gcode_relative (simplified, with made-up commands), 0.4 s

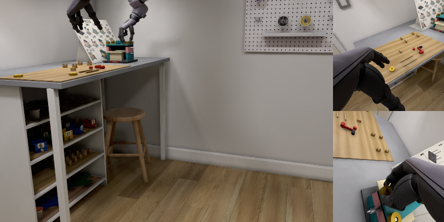R 356 -503 932, -1 -1 -100, 70 71 -2, 19, tips 15 30 124, 22 65 125, 5 63 125, -11 40 60, -27 38 55. L 160 200 1010, -12 -41 -90, -98 22 3, 96, tips 15 10 124, 26 -104 125, 5 -104 126, -11 -40 66, -27 -38 59. Base. Camera -584 1329 998, 34 -91 -24, -94 -35 -1

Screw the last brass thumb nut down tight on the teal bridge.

T1 G91 G1 X-0.7 Y1.1 Z-0.2 A0.5 B-0.1 C-36.0 S4.4
T1 M100 (ring) 0.0 1.0 -1.6
T1 M100 (little) -0.2 1.8 -2.7
